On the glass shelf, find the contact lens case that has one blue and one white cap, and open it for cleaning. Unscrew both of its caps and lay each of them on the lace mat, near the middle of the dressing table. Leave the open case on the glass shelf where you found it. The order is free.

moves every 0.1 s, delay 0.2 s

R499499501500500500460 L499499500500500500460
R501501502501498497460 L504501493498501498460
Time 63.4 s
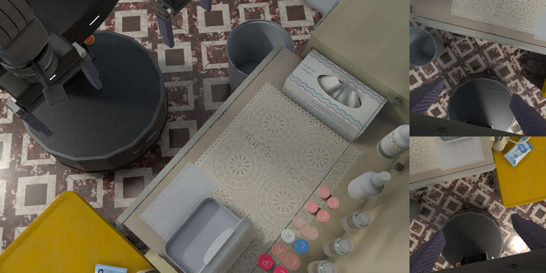C570 R440658319500600500436500423110e369580364 L490675376500600500436500423110e455585450

R503505505501494493460 L510505481494503496460
R505508507502491490460 L515507471491504494500
R507509510503490488460e471504482 L519507466489505492500
R507511511504489487460e481501499 L521507463488505492460
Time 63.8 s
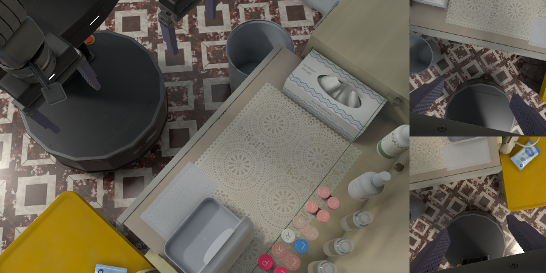C570 R441660321507600502441505419090e365580362 L493677370504600494434498425105e456585448

R508512514504487485465e492498515 L524509457486506491460
R510512514504486482500e496497520 L528510451483507489460
R510512514504485481500e497498514 L529510448482507488468
R510512514505484480500e497500503 L529510447482507488500
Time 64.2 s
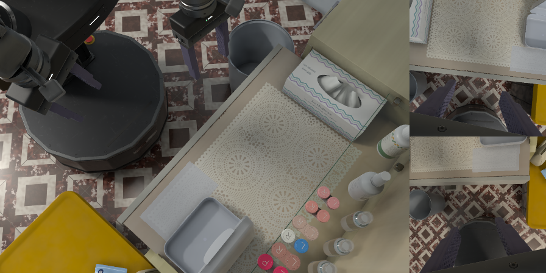C570 R445665326527596511460521411054e356580360 L503681352515596476427494432069e460587442

R509512515505484480500e497501494 L529510446482508488500
R509512515505484481500e497502485 L529508446482508488500
R509512516504484481500e497504476 L528508448482508488500
R508512516504485481500e494508466 L528508448483507488500
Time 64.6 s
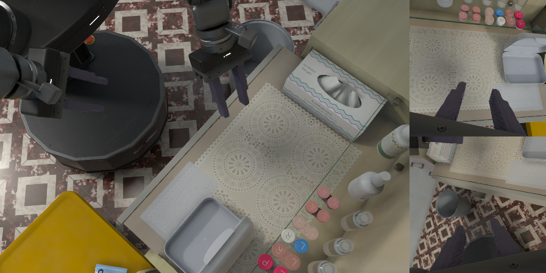C570 R449671333549583528491536407042e355580362 L517686329526583451418492443041e466592433

R507512516505484481500e489514454 L528508448483507488500
R507511516505484481500e482525440 L527508447483507489500
R507510516505484481500e475538432 L525509448484507490500
R506509515504484480500 L523510448485506490500
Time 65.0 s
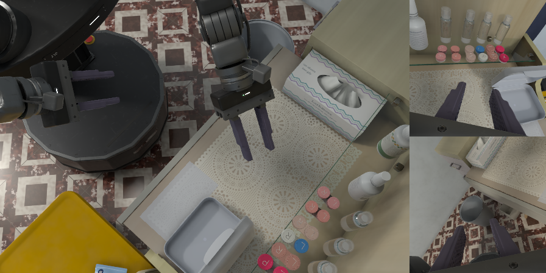C570 R453677340561564547525541412042e352584347 L530691305532563430411494454041e474602421

R506510516504484480500 L520511449488505492500
R505511516504485481500 L517511451490504493500
R505511517504485482500e499561454 L514509462492503495500
R505511517505484482500e504566459 L510506472494502496500
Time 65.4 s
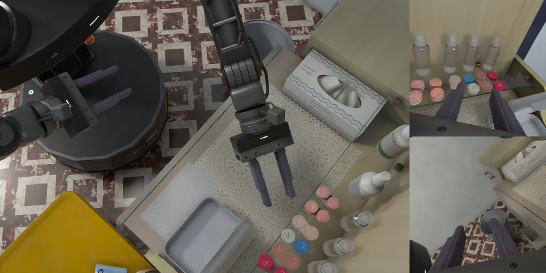C570 R456681346563541566556535425042e344604319 L540696282532545417407498463041e483623408

R504511516505484481500e508570466 L509502487
R504511515504485481500e511570475
R503511515504485482500e516568482 L501498501
R503511515504486484500e521557489 L499499501499500500500
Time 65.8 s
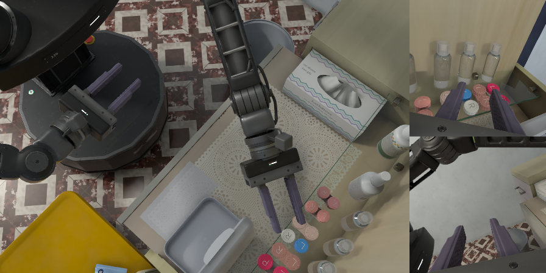C570 R458687353553518583581520444042e345633300 L544699272532538413406500465041e487643403

R502509512503489487500e523538494 L500499501
R502506509502492490500
R501502506501495494500
hold
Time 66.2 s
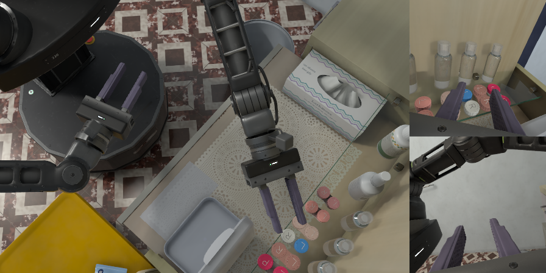C570 R459691358538502593592503462042e354657295 L544699272532537413406500465041e488645403

hold
hold
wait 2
R499499502 L498498503
R499498502
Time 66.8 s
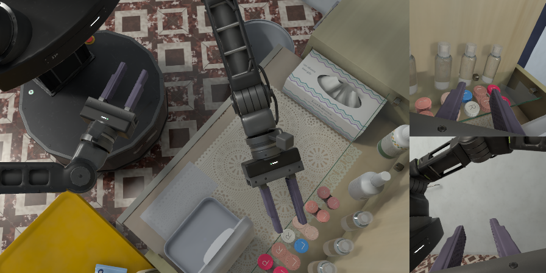C570 R459692359535500594594500465042e356661295 L544699272532537413406500465041e488644403

hold
hold
hold
L499507495
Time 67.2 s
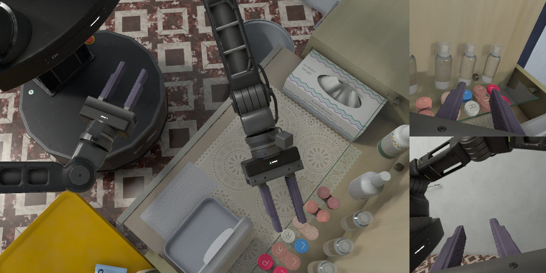C570 R459692359535500594594500465042e356660295 L544698272532537413406500465041e487643403

L499516489
L501521489
L503519492
L503516497
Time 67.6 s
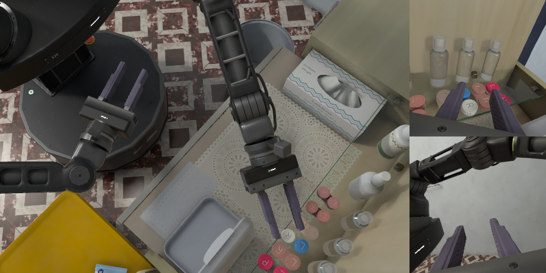C570 R459692359535500594594500465042e356660295 L544703269532538413406500466041e487650402

L501511500
L500504498
L501500497
L500500500
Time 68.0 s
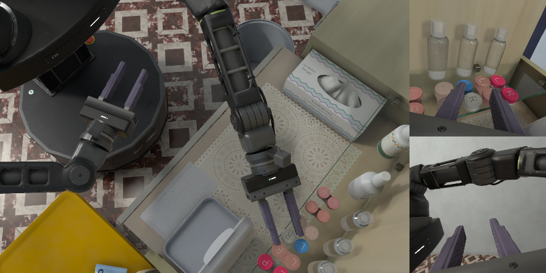C570 R459692359535500594594500465042e356660295 L545710267532538413406500465041e486663400

L499499504
L499498506
L500498508
L500499509
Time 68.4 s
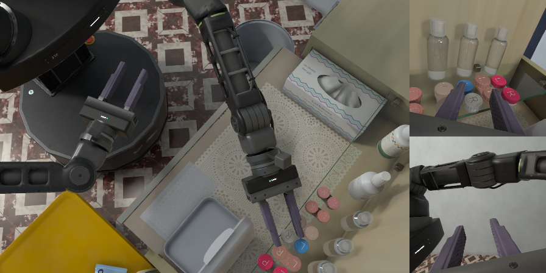C570 R459692359535500594594500465042e356660295 L545710266532537413406500465041e485665399

L501499509
L500499506
hold
hold
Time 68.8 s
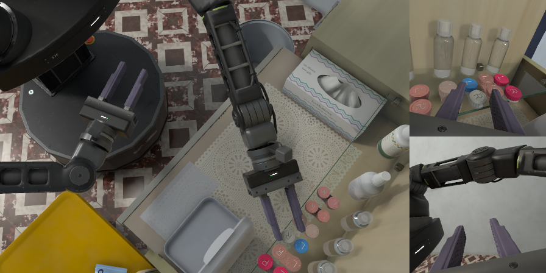C570 R459692359535500594594500465042e356660295 L546710269532537413406500465041e488661402

L498500500500500500493
L498500498
L498501496500500501500
L498502497
L499503499
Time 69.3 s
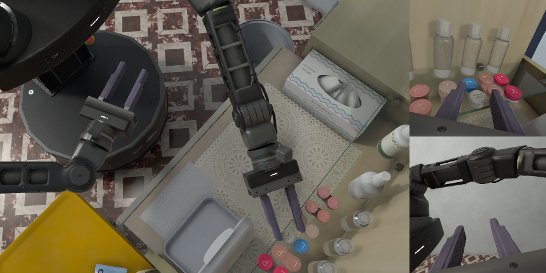C570 R459692359535500594594500465042e356660295 L546710269532537413406500465041e487662401

L498504500
hold
L498504501501500501492
hold
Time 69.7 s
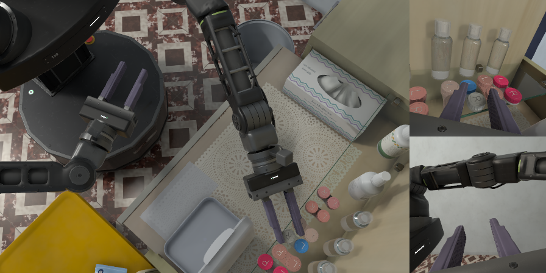C570 R459692359535500594594500465042e356661295 L546710267532537413406500465034e486666400

hold
hold
L496502502
L496492503
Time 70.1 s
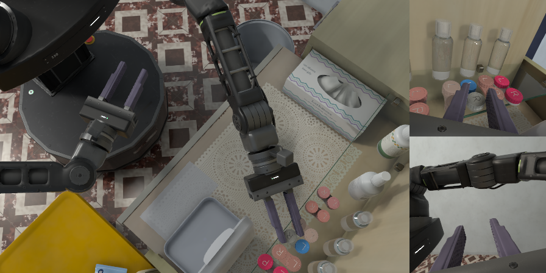C570 R459692359535500594594500465042e356661295 L547710267533537413406500465029e486666400

L495484503
L498484503
hold
R500500501
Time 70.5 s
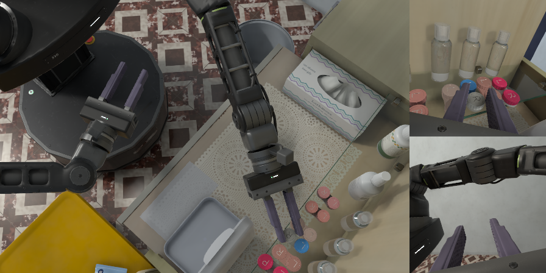C570 R459692359535500594594500465042e356661295 L546707268532538413406500465029e487661401

hold
hold
hold
L494491508500501499500
L490486516500502500500
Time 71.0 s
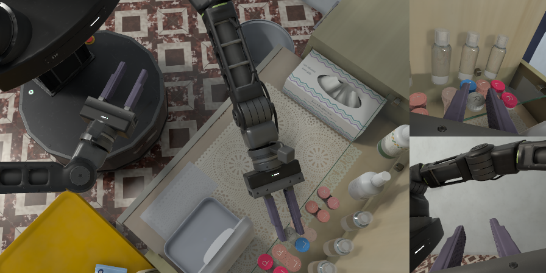C570 R459692359535500594594500465042e356661295 L546706268532538413406500465029e487660401

L489482526500502500500e500441512
L487477536500502500500e494431516
L487471544500502500500e496438526
L482472546501504501500e500451537
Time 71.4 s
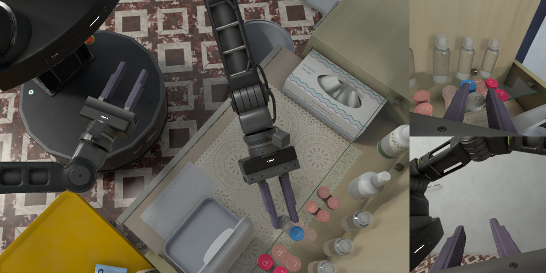C570 R459692359535500594594500465042e356660295 L542699276530537412405500468029e488643404

L477473546501507501500e503460544
L471476545500510500500e506471550
L466481544500514500500e507480551
L461486543500517500500
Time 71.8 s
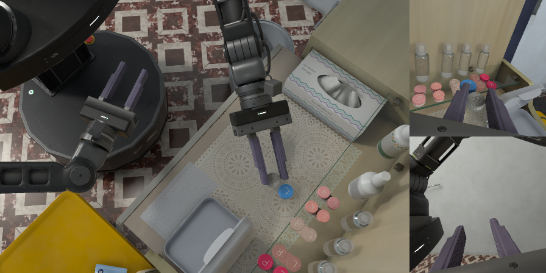C570 R459692359535500594594500465042e357660295 L534688296524538411403499474029e487618419

L457491543500519500500
L453495543500521500500
L453496543500522500500
L454496543500523500500
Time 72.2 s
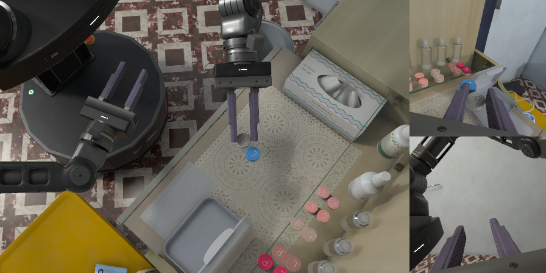C570 R459692359535500594594500465042e356660295 L517682315502538407400500498029e486609439

L454495543500523501500
L454495544500522500500
L455496545500522500500
L455496545500522500500
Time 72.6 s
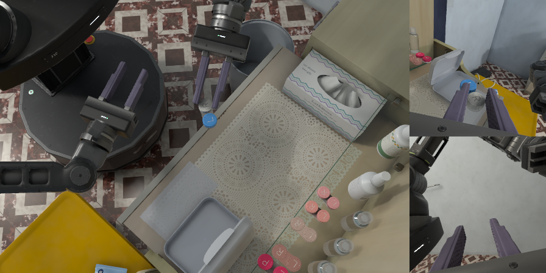C570 R459692359535500594594500465042e357660295 L497680333473538411404500529029e480601447

L455495544500523500500
L455495545500523500500
L456497543499522500500
L457501538499521500500e498499505
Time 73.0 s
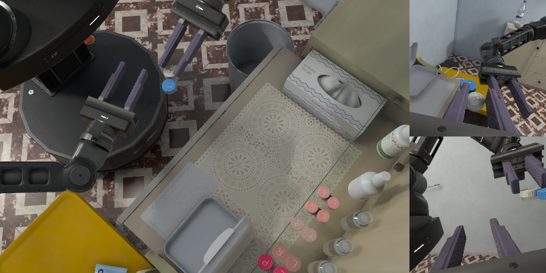C570 R459692359535500594594500465042e357660295 L477679352446538424418500558029e475597453

L463506523500517500500e503503500
L476511501500510500500
L487511489
L495506493
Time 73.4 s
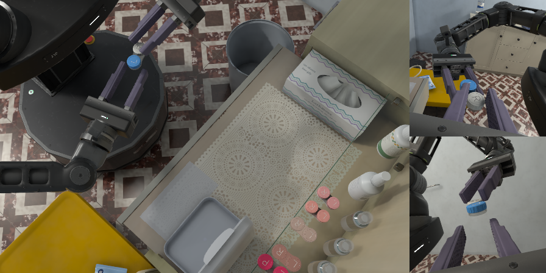C570 R459692359535500594594500465042e357660295 L461680364429537440436500576029e473595455

L499501499500500500500
hold
hold
hold
hold
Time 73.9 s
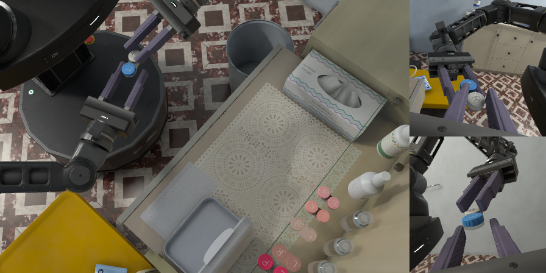C570 R459692359535500594594500465042e357660295 L459683362428537442437500578029e476597452

L499499500
L500499500
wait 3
L497501496
L496503491499500500500
L496503489
